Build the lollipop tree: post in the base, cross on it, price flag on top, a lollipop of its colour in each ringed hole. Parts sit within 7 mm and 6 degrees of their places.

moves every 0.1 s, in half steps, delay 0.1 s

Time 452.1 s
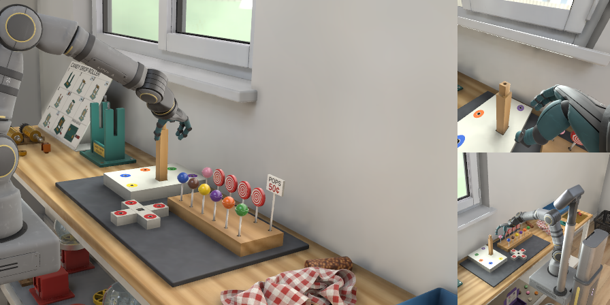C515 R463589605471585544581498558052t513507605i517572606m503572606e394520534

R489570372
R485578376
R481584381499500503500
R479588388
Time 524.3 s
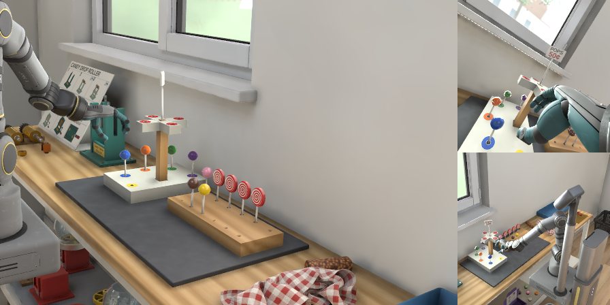C515 R426590615532586540591460513041t513512604i518565605m504566605e381517528

R574488385506544511500
R586500391508546510500
R595506398508546510500
R602512404507546508500
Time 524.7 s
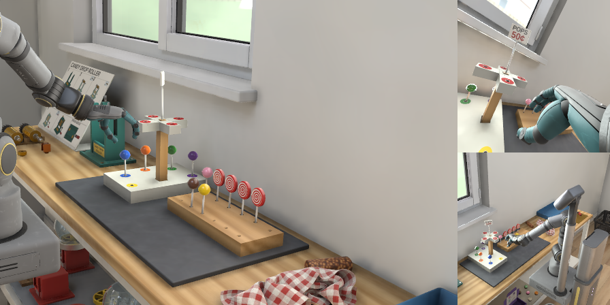C515 R438588597536586536593465490041t513512604i518565605m504566605e380517516

R608514410507544508500
R612518415507544508500
R616520420505542509500
R617522424505538507500
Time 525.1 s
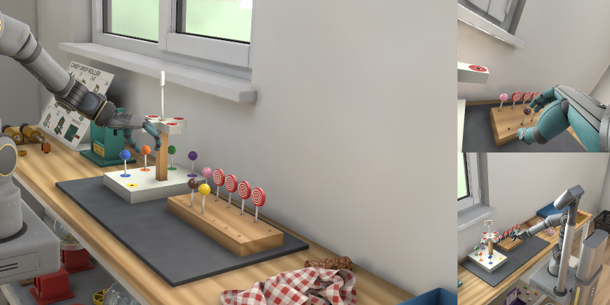C515 R455591582540587530589471466041t513512604i518565605m504566605e381517516

R619526430505534507500
R619530434504526505500
R615534442503518503500
R598538454
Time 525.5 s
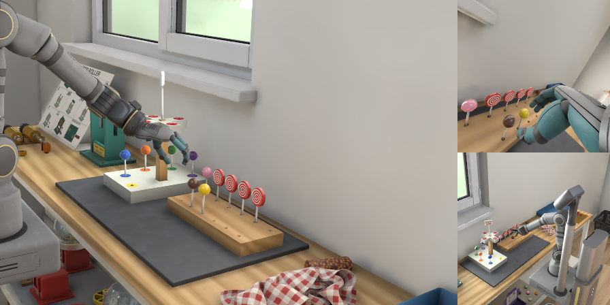C515 R474595571541588525583475450041t513512604i518565605m504566605e385517524

R576536469
R545528484
hold
hold
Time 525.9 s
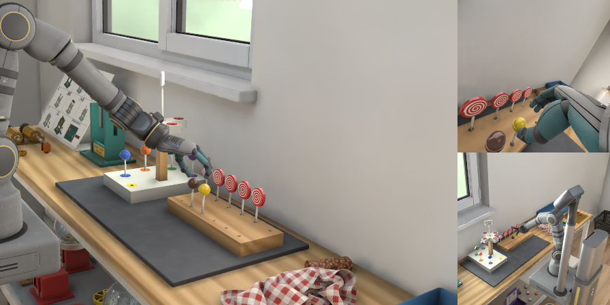C515 R485601566542588524582476447041t513512604i518565605m504566605e391519532

hold
R502500499
hold
R504506501
R507520502502500499500
R512530504
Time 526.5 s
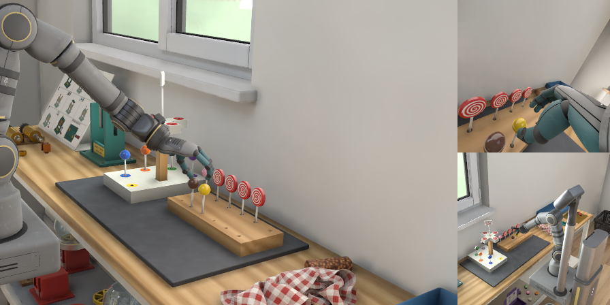C515 R486601566542588524582476448041t513512604i518565605m504566605e392519533

R514536504501500497500
R514536504
R513534502e515514537
R511526502
